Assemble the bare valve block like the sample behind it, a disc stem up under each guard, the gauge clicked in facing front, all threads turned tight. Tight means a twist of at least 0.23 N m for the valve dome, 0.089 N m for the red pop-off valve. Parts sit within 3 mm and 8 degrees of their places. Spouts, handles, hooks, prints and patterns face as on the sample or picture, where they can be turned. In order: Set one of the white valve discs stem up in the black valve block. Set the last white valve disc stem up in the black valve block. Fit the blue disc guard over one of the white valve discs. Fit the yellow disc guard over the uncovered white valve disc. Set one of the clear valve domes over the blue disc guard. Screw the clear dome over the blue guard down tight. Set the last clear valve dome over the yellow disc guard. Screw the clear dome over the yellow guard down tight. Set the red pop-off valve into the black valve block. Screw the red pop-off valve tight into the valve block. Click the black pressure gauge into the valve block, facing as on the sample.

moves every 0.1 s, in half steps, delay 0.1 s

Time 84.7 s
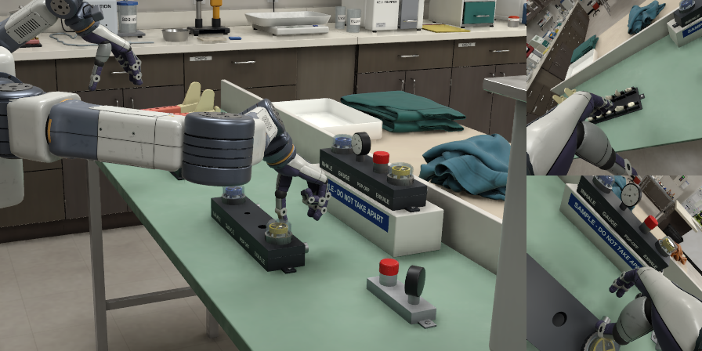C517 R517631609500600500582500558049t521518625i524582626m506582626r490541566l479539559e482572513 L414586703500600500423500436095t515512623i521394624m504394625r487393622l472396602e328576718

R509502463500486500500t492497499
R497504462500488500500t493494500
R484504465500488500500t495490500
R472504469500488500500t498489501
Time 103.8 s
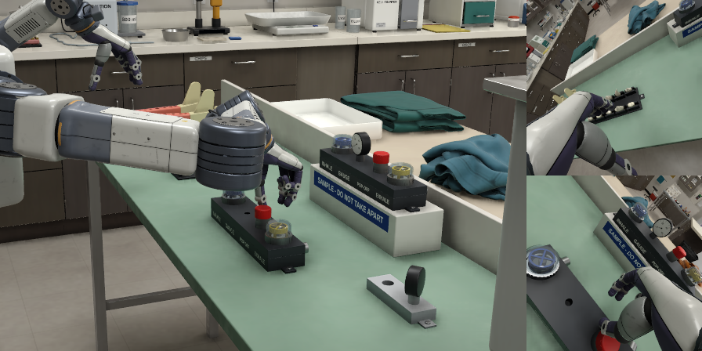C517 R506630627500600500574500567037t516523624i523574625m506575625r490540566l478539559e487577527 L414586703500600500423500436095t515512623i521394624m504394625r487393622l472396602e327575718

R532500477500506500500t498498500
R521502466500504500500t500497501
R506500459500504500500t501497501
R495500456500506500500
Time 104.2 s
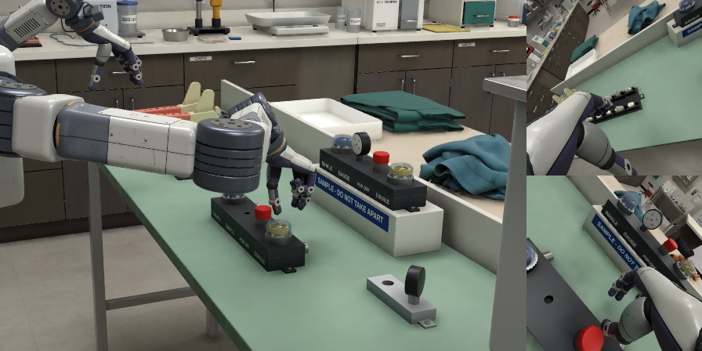C517 R511630621500600500576500564039t514520624i523574625m506575625r490540566l478539559e485576521 L414586703500600500423500436095t515512623i521394624m504394625r487393622l472396602e327575718

R479500463500506500500t501499500
R469500470500506500500
R463500484500506500500
R461500494500506500500
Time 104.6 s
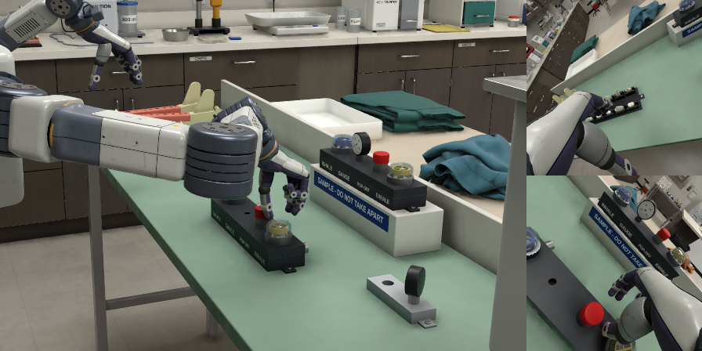C517 R506630615500600500579500561040t515519624i523574625m506575625r490540566l478539559e483576516 L414586703500600500423500436095t515512623i521394624m504394625r487393622l472396602e327575718

R461502510500506500500
R466504518
R478504515
hold
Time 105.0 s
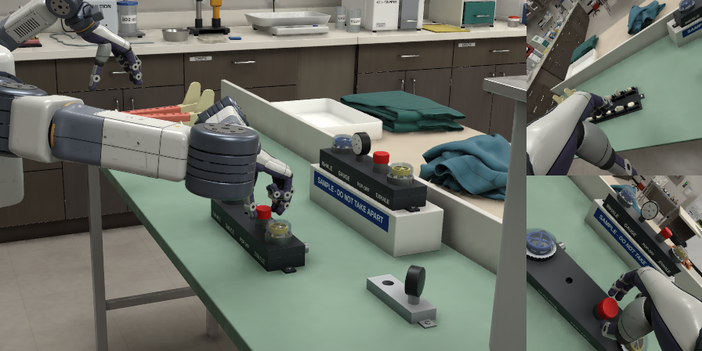C517 R499630617500600501581499559040t515519624i523574625m506575625r490540566l478539559e484577518 L414586703500600500423500436095t515512623i521394624m504394625r487393622l472396602e327575718

hold
R501498498500502500500t500501500i500499500m500499500
Rt500505500i500496500m500495500
Ri500496500
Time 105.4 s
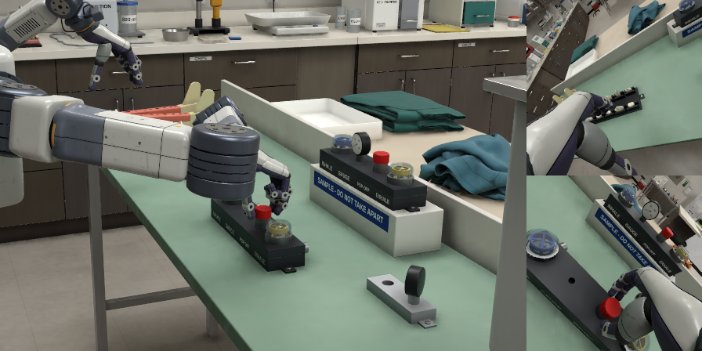C517 R499630617500600500581500558037t515521624i523573625m506573625r490540566l478539559e484577519 L414586703500600500423500436095t515512623i521394624m504394625r487393622l472396602e327575718

Rt500505500i500496500m500495500
Rt500504500i500496500m500495500
Rt500504500i500496500m500495500
Rt500499500i500496500m500495500
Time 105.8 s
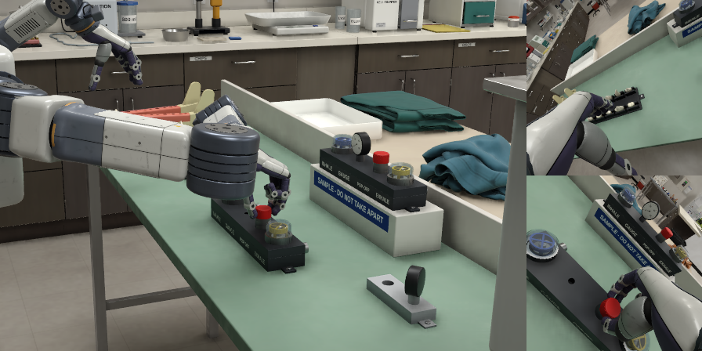C517 R499630617500600500581499558027t515525625i524567625m506567626r490540566l478539559e484577519 L414586703500600500423500436095t515512623i521394624m504394625r487393622l472396602e327575718

Rt500505499i500498500m500498499
Rt501516496i499494498m500494497r500500498l501500498
Rt502525492i499490497m499490496r500500497
Rt503526491i499489496m499489495r500500497l501501497
R502500501500510500500i498488497m500488496r500500497
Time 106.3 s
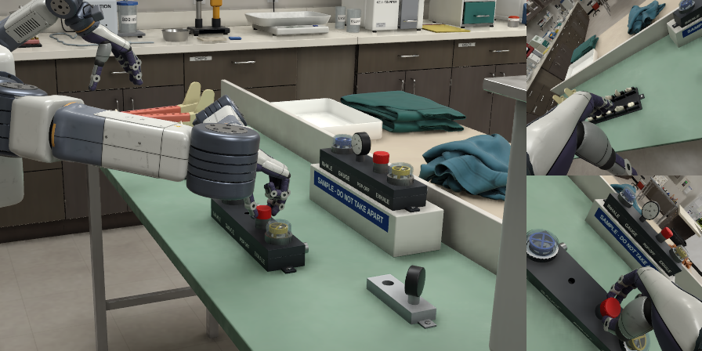C517 R499630617500600500581500558024t515527624i524566625m506566625r490540563l479539557e484577519 L414586703500600500423500436095t515512623i521394624m504394625r487393622l472396602e327575718

R502500501500524500500r500500497l500500498
R502500501500540500500r500500497l500500498
R501500503500554500500r500500497l500500498
R501500503498560499500
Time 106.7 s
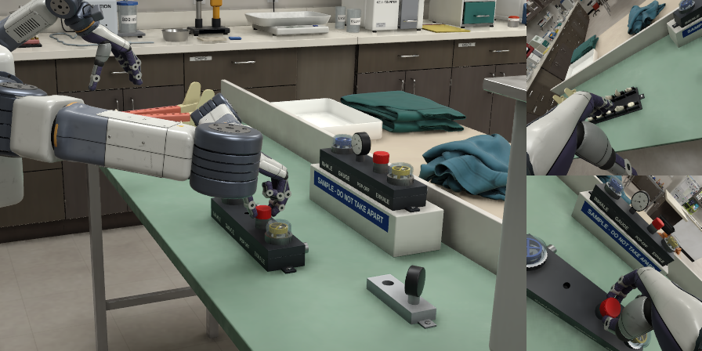C517 R499630617500600501593500536024t514527624i523566625m507566625r490540560l479540554e486578524 L414586703500600500423500436095t515512623i521394624m504394625r487393622l472396602e327575718

R502500501497562501500t504526491m499488495r500501497l500501498e514504560
R502500501499562502500
R501500498500564500500
R501500498498564499500t507526491r500501499l500501499e507504560
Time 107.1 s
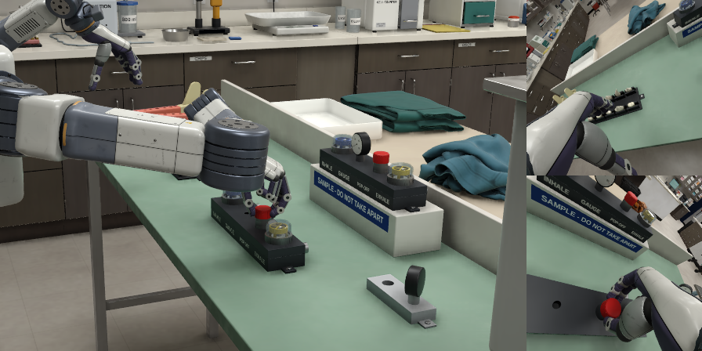C517 R499630617500600501600500494023t510527624i524565625m507566625r490541557l478541552e488580536 L414586703500600500423500436095t515512623i521394624m504394625r487393622l472396602e327575718

R500500500500492500500t511525492l500501499
hold
Rt515526492r499501499
hold
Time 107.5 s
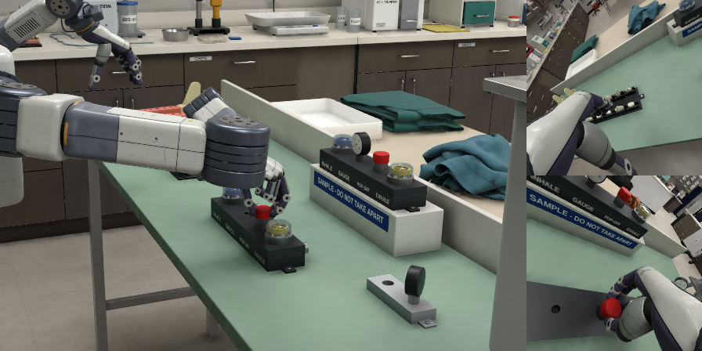C517 R499630617500600501600500498023t511527624i524565625m506566625r490542556l478542551e488579535 L414585702500600500423500436095t515512623i521394624m504394625r487393622l472396602e327575718

hold
R500502500t509521494i498491497m499490496
Rt504508499i499497499m500496499
Rt500499500i500501500m500501500
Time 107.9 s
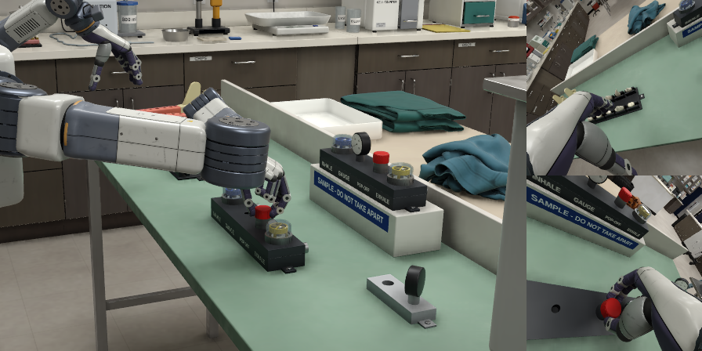C517 R499630617500600501600500498024t511527624i524565625m506566625r490542556l478542551e488579535 L414586703500600500423500436095t515512623i521394624m504394625r487393622l472396602e327575718

Rt500497500i500503500m500503500
Rt501496500i500505500m500505500
R501496498t503491500i500510500m500510500r500499502l500500502
R505476493500504500500t503493500i500507500m500506500r500498506l501498505
